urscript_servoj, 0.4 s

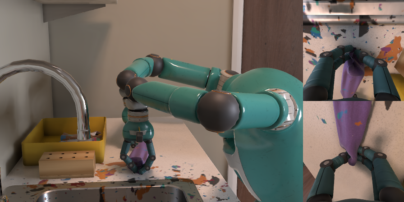R joints 126 41 -86 90 116 -86 77, 454 1 16, -19 1 -98, 98 -6 -19, 2, tips 0 -10 144, 12 9 145, -12 9 145. L joints 106 77 -69 113 -80 91 59, 472 222 14, 1 0 -100, 100 -3 1, 1, tips 0 9 143, 12 -9 144, -12 -9 144. Torso joints 394. Base. Camera 501 1267 412, -6 -98 -18, -100 7 -1
servoj([2.1918, 0.7213, -1.4948, 1.5756, 2.0202, -1.5039, 1.3444]) # right
rq_move(250) # right
set_thumb([0.000, -0.010, 0.144]) # right
set_index([0.012, 0.009, 0.145]) # right
set_middle([-0.012, 0.009, 0.145]) # right
servoj([1.8567, 1.3423, -1.1967, 1.9717, -1.4040, 1.5894, 1.0353]) # left
rq_move(252) # left
set_thumb([0.000, 0.009, 0.143]) # left
set_index([0.012, -0.009, 0.144]) # left
set_middle([-0.012, -0.009, 0.144]) # left
set_torso([0.394])
set_base([0.000, 0.000, 0.0000])

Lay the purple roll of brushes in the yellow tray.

servoj([2.1898, 0.7198, -1.4963, 1.5748, 2.0194, -1.5031, 1.3436]) # right
rq_move(244) # right
set_thumb([0.000, -0.012, 0.145]) # right
set_index([0.012, 0.010, 0.146]) # right
set_middle([-0.012, 0.011, 0.146]) # right
servoj([1.8550, 1.3408, -1.1983, 1.9703, -1.4053, 1.5883, 1.0346]) # left
rq_move(239) # left
set_thumb([0.000, 0.012, 0.145]) # left
set_index([0.012, -0.012, 0.146]) # left
set_middle([-0.012, -0.012, 0.146]) # left
set_base([0.000, 0.000, 0.0002])
